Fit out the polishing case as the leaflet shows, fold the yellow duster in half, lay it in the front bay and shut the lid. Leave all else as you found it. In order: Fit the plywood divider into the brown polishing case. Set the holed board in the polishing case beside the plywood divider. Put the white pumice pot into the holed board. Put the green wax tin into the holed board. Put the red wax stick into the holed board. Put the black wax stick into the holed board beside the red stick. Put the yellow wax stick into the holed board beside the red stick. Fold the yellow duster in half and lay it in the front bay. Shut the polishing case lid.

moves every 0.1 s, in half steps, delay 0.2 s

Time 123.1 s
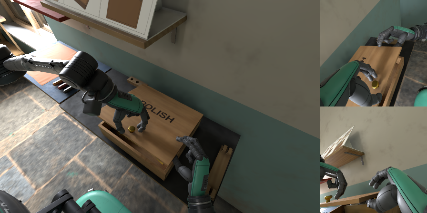C551 R516607297446518582556435552032t512522625i524568625m507568625r490541566l479539559e501614168 L482603311492597479406486470039t514481625i524427625m506427625r490460566l479460559e385570345

Rt506509498 Lt502498500
Lt502496500i500501500m500501500
Rt507510498 L498504501500498500500t501493500i500505500m500505500
Rt507511498
Rt508512498 L498504501i500505500m500505500
Rt508513498 Lt500494500i500505500m500505500
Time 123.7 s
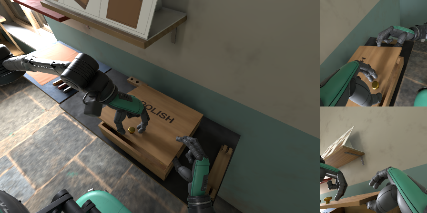C551 R516607298446518582556435551032t512521624i524568625m507568625r490541566l479539559e501614168 L482603311492597478406486470032t515478625i524431625m506431625r490460566l479460559e384569345

Rt509513498 Lt500494500i500505500m500505500
Rt509514497 Lt500493500i500505500m500505500
Rt510515497 Lt500492499i500505500m500505500
Lt500492499i500505500m500505500
Rt510516497 Lt500492499i500505500m500505500
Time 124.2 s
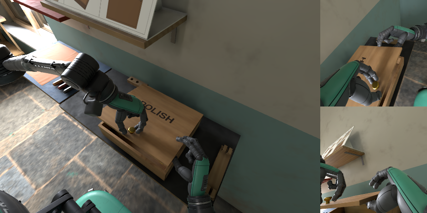C551 R516607298446518582556435551031t513522624i524568625m507568625r490541566l479539559e501614168 L482603311492597478406486470020t515474625i524438625m506439626r490460566l479460559e384569345

Rt510516497 Li500506500m500505500
R508496494t510517497 Lt500493500i499501500m500505500
R519496486t511517496 Lt500498499m500506499
R537498473t510518496 L496512498503500498500m500506499
R551498462 L496520495506498495500t500492497i499507498m500503498
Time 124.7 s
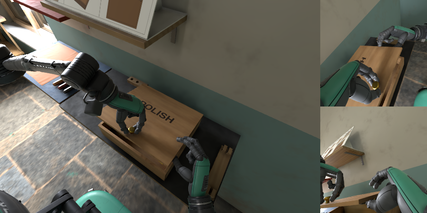C551 R517607297446518582556435551031t515522625i524568625m507568625r490541566l479539559e501613168 L482603311492597478406486470013t515470625i524440626m506444626r490460566l479460559e384569345

R556492451t508520495 L494530492508498494500t500484496i499510497m500504497r500500497l500500498
R547486443t506516496 L491532492510500493500t501478493i498512496m500506496
R538486437t495493502e489476466 L494526495510500493500i498510497r500500497l501500497
R531480435t493487503 L496524495510500493500t502480494r500500497
R526482438t493487503 L496522495510500493500i498511496m499507497r500500497l501499498
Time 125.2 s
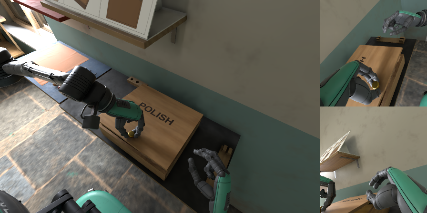C551 R529604284446518582556435551015t522538621i524568625m507568625r490541566l479539559e501607161 L481610310497599485405492469010t515469624i524442626m507446625r490460563l479460557e382572345

R521482447500498500500 L496518495508500494500r500500497l500500498
R517486460 L498514497505500496500
R513490470 L499512498503500498500r500500497l500500498
R507494482 L499510498503500498500
L499508498505500496500
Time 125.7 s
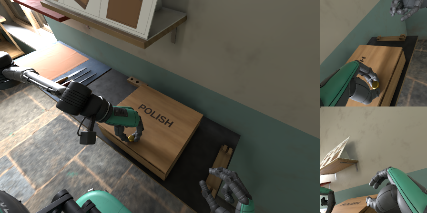C551 R535600271445518582556435552028t515526624i524568625m507568625r490541566l479539559e498602155 L481615309501600491405498468010t515469624i524443626m506446625r490460560l479460554e380575345

L499508498r500499498l500499498
R500500500 L500508500503500498500
L500508500
L500510500m499506497r499499499l500499499
L500512500
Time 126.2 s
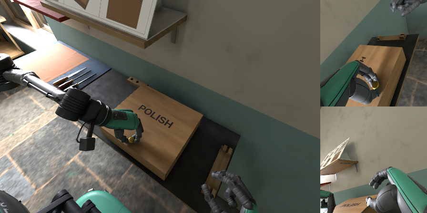C551 R535600270445518582556435552028t515526624i524568625m507568625r490541566l479539559e498602154 L480617309504600494405502469009t515468624i524442626m506448624r491459557l478459552e380576344

hold
Lm500504498r500498500
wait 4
R503502500
hold
hold
R501500502 L501500502
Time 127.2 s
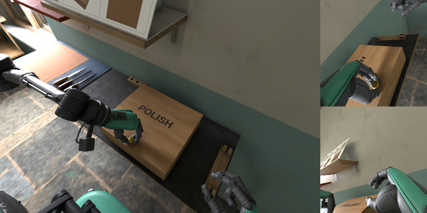C551 R535600270445518582556435552028t515526624i524568625m507568625r490541566l479539559e498602154 L480617309503600494405501469009t515468624i524442626m506447625r490457556l478458551e380576344

hold
hold
hold
hold
L500500500500500500500
hold
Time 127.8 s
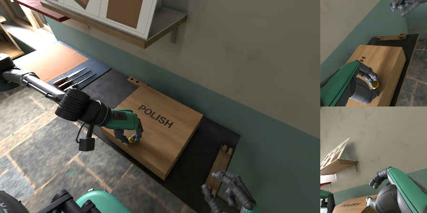C551 R535600270445518582556435552028t515526624i524568625m507568625r490541566l479539559e498602154 L480617309503600494405501469010t515469625i525441626m506446625r490457556l478458551e380576344

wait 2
Lt501489497i498507498m500503499
Lt500498500i500501500m500501500
Lt500501500i500499500m500499500
Lt500501500i500499500m500498500
Lt500502500i500498500m500497500
Lt500503500i500498500m500497500
Lt500508500i500491499m500488500r500501502l500501502
Lt500513500i500486499m500482500r500503504l500501503
Lt500513499i499489499m500484500r500503505l501502506
Lt500511499i499496500m501493500r500501506l500501504
Lt500506499m501500500r500500504l500500503
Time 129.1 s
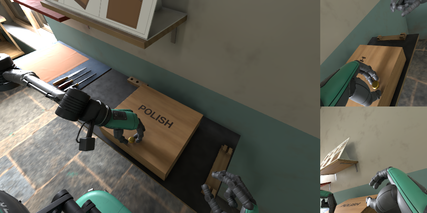C551 R535600271445518582556435552028t515526624i524568625m507568625r490541566l479539559e498602154 L480617309503600494405501469033t515478624i525430625m506431625r490459559l478459553e380576344

Lt500497500r500499503l500500502
Lt500493501m500501501r500500502
Lt500493501m500501501r500500502
Ll500500501
hold
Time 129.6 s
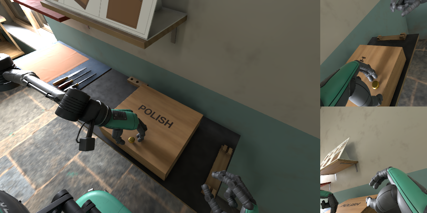C551 R535600270445518582556435552028t515526624i524568625m507568625r490541566l479539559e498602154 L480617309503600494405501469036t515480624i524428625m506428625r490460565l478460558e380576344

L500494500
L497480500l501501501
L492462506502500499500
L478448521
L460448540
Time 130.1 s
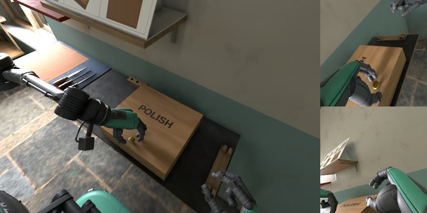C551 R535600271445518582556435552028t515526624i524568625m507568625r490541566l479539559e498602154 L480613309504600494405502468035t515478625i524428625m506429626r490460566l479461559e379574345

L441462559
L431478568
L433486567
L443488557e421482481
L456490545
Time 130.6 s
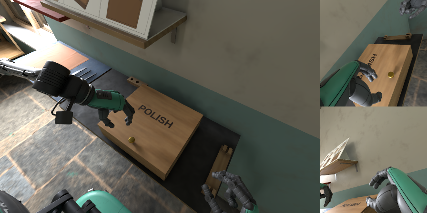C551 R535600271445518582556435552028t515526624i524568625m507568625r490541566l479539559e498602154 L466604323504600494405502468035t515478625i524428625m506429626r490460566l479461559e359570343

L469492533
L483496518
hold
hold
hold
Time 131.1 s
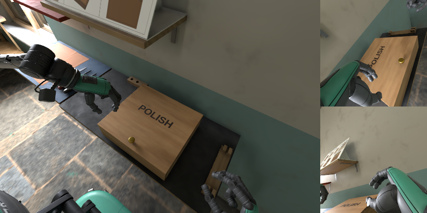C551 R535600271445518582556435552028t515526624i524568625m507568625r490541566l479539559e498602154 L459602331504600494405502468035t515478625i524428625m506429626r490460566l479461559e350568340

hold
hold
hold
hold
hold
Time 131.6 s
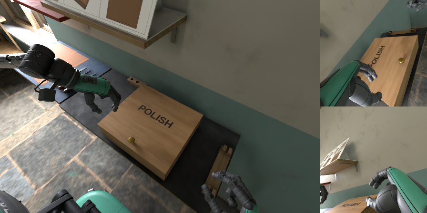C551 R535600271445518582556435552028t515526624i524568625m507568625r490541566l479539559e498602154 L459602331504600494405502468035t515478625i524428625m506429626r490460566l479461559e350568340

hold
hold
hold
hold
hold
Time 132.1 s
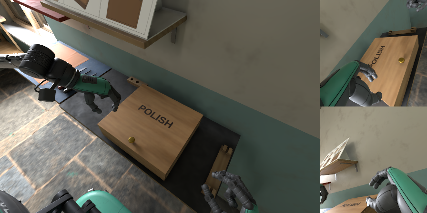C551 R535600271445518582556435552028t515526624i524568625m507568625r490541566l479539559e498602154 L459602331504600494405502468035t515478625i524428625m506429626r490460566l479461559e350568340

done
